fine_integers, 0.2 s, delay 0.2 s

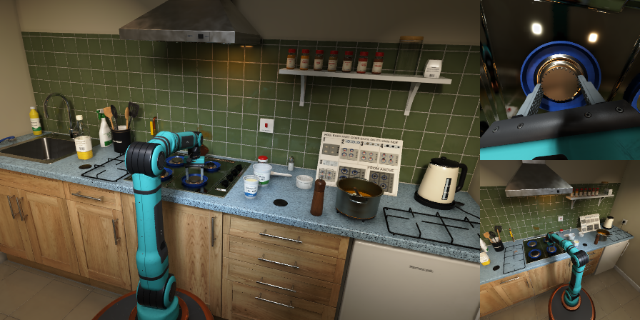R 541 247 15, 0 0 -100, -65 76 0, 67. Base. Camera -557 -875 720, 75 56 -36, 60 -80 3
54080,24714,1535,-10841,29484,-26,6739,0,0,0

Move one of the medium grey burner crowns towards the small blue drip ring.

53899,24201,2298,-10844,29493,-32,5641,-1,2,1
